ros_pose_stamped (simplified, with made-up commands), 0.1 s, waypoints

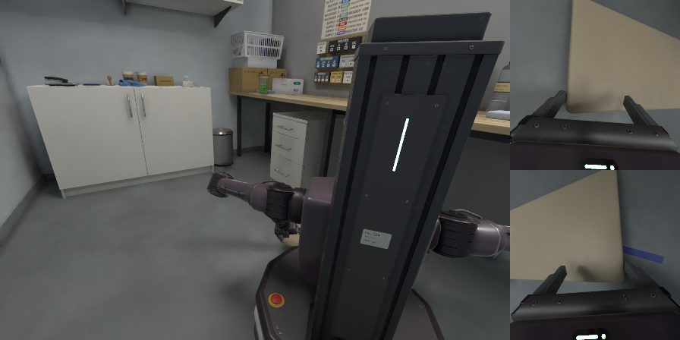R 459 -243 77, 39 30 -87, 2 -95 -32, 110. L 459 222 76, 38 -31 -87, -2 -95 33, 110. Base. Camera -558 104 868, 88 29 -37, 32 -95 2
right_pose: {position: {x: 0.4592, y: -0.2435, z: 0.0767}, orientation: {x: -0.966, y: 0.021, z: -0.199, w: 0.161}}
right_gripper: {position: 0.1100}
left_pose: {position: {x: 0.4594, y: 0.2216, z: 0.0765}, orientation: {x: 0.967, y: 0.021, z: 0.194, w: 0.164}}
left_gripper: {position: 0.1100}
base: {forward: 0.0000, left: 0.0000, turn_left: 0.000}

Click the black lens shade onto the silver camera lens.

right_pose: {position: {x: 0.4593, y: -0.2408, z: 0.0768}, orientation: {x: -0.966, y: 0.021, z: -0.198, w: 0.166}}
right_gripper: {position: 0.1099}
left_pose: {position: {x: 0.4596, y: 0.2185, z: 0.0766}, orientation: {x: 0.966, y: 0.020, z: 0.194, w: 0.170}}
base: {forward: -0.0053, left: 0.0118, turn_left: -0.016}
